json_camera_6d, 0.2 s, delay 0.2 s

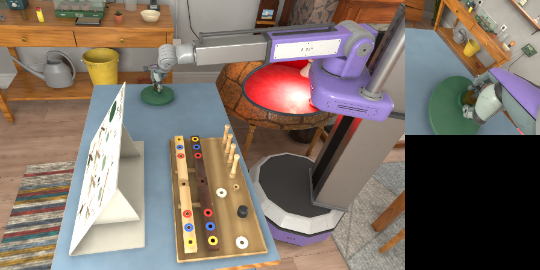R -206 -222 1230, -7 74 67, -41 -63 66, 34, tips 14 22 122, 24 71 122, 6 71 123, -8 28 64, -17 31 57. Camera 730, 8 -74 -67
{"arm": {"position": [-0.206, -0.222, 1.230], "rotation": [-0.908, 0.228, -0.352, -0.414, -0.630, 0.657], "gripper": 0.034, "thumb": [0.014, 0.022, 0.122], "index": [0.024, 0.071, 0.122], "middle": [0.006, 0.071, 0.123], "ring": [-0.008, 0.028, 0.064], "little": [-0.017, 0.031, 0.057]}}

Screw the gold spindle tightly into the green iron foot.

{"arm": {"position": [-0.206, -0.222, 1.230], "rotation": [-0.240, 0.633, -0.736, -0.968, -0.215, 0.131], "gripper": 0.036, "thumb": [0.014, 0.022, 0.121], "index": [0.024, 0.072, 0.123], "middle": [0.006, 0.073, 0.123], "ring": [-0.009, 0.030, 0.073], "little": [-0.017, 0.032, 0.066]}}
